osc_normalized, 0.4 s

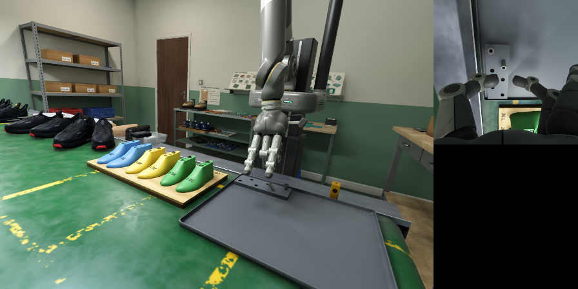R 409 147 97, 4 15 -99, 100 8 5, 26, tips 0 -26 158, 30 124 157, 0 24 160, -30 124 157. Base. Camera 1006 359 317, -78 -57 -26, -60 80 7

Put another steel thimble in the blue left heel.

[-0.004, -0.015, -0.091, 0.266, 0.030, 0.004, 0.66, 0.000, 0.000, 0.000, 0.000, 0.000, 0.000, 0.000, 0.000, 0.000, 0.000, 0.000, 0.000, 0.000, 0.000, 0.000]
